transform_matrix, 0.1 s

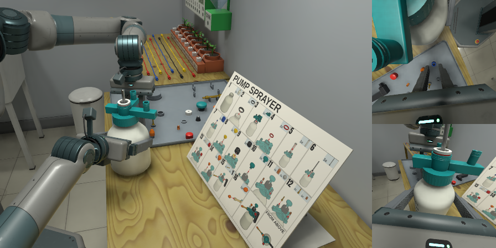R 455 188 93, 1 91 -42, 100 -1 0, 117. L 418 318 62, 0 0 -100, -99 -17 0, 31. Base. Camera 836 -485 593, -25 82 -51, 96 29 0
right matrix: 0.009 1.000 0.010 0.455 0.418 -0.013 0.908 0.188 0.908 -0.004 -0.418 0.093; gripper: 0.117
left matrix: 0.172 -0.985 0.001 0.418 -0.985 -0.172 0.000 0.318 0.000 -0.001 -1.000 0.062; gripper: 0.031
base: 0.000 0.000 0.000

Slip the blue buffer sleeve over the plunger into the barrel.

right matrix: 0.010 1.000 0.010 0.455 0.419 -0.013 0.908 0.189 0.908 -0.004 -0.419 0.093; gripper: 0.107
left matrix: 0.171 -0.985 0.001 0.418 -0.985 -0.171 0.000 0.318 0.000 -0.001 -1.000 0.059
